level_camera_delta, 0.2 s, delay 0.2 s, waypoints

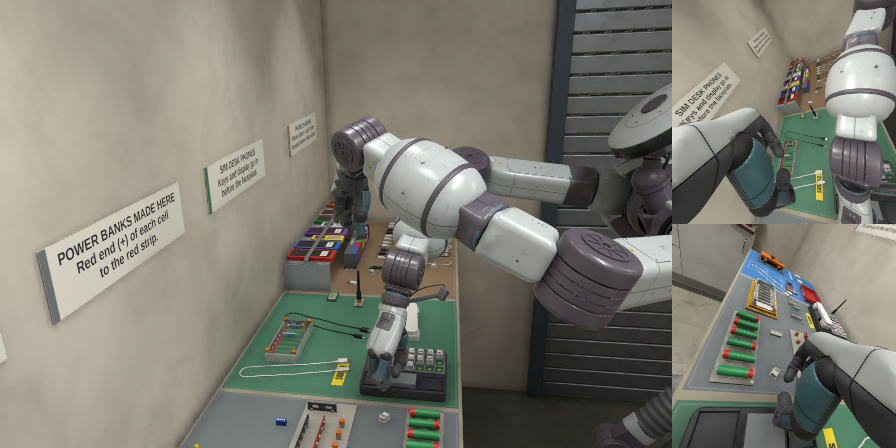R 91 713 1031, 3 100 4, -58 5 -81, 8, tips 24 38 133, 26 78 136, 9 54 93. L 21 390 1101, 0 100 0, 31 0 -95, 10, tips 24 -37 133, 26 -80 136, 9 -55 93. Base. Camera 773, -1 31 95, 100 4 0

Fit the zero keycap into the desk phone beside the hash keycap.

R470518454496517503500t500501500i500500500m500500500 L501500500t500500500i500500500m500500500 B500500500
